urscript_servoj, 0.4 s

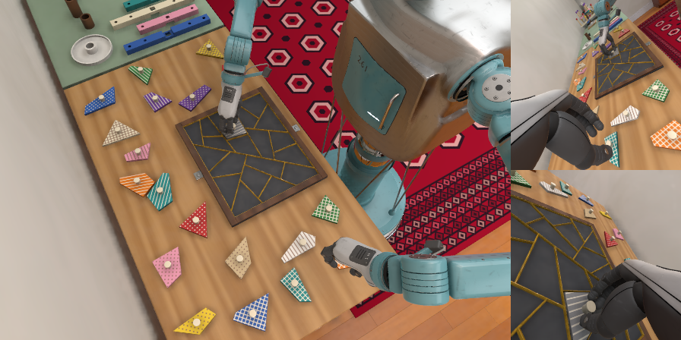R joints 47 57 -60 118 49 -53 19, 450 -188 34, 0 0 -100, 77 64 0, 20, tips 15 29 124, 21 66 125, 4 62 124. L joints 69 78 -59 105 110 -66 -45, 449 341 181, 1 0 -100, -42 91 0, 25, tips 15 -27 124, 21 -67 125, 4 -67 126. Torso joints 288. Base. Camera 707 443 986, -22 -43 -88, -88 48 -1
servoj([0.8177, 0.9883, -1.0508, 2.0628, 0.8553, -0.9300, 0.3281]) # right
rq_move(201) # right
set_thumb([0.015, 0.029, 0.124]) # right
set_index([0.021, 0.066, 0.125]) # right
set_middle([0.004, 0.062, 0.124]) # right
servoj([1.2034, 1.3666, -1.0218, 1.8252, 1.9267, -1.1559, -0.7880]) # left
rq_move(189) # left
set_thumb([0.015, -0.027, 0.124]) # left
set_index([0.021, -0.067, 0.125]) # left
set_middle([0.004, -0.067, 0.126]) # left
set_torso([0.288])
set_base([0.000, 0.000, 0.0000])

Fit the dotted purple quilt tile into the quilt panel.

servoj([0.8963, 1.1285, -1.0157, 2.0319, 1.0381, -0.9028, 0.2614]) # right
rq_move(190) # right
set_thumb([0.015, 0.027, 0.124]) # right
set_index([0.021, 0.067, 0.125]) # right
set_middle([0.004, 0.066, 0.125]) # right
servoj([1.2055, 1.3671, -1.0206, 1.8266, 1.9268, -1.1578, -0.7859]) # left
set_thumb([0.015, -0.026, 0.124]) # left
set_torso([0.287])
